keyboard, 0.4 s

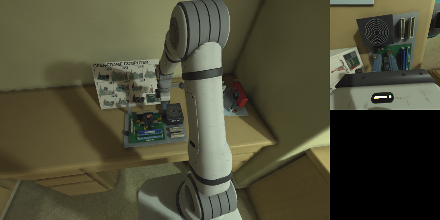R -4 618 546, 0 100 0, 9 0 -100, 20. Camera 778, 0 77 64, 100 0 0

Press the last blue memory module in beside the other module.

> d63 w73 e1
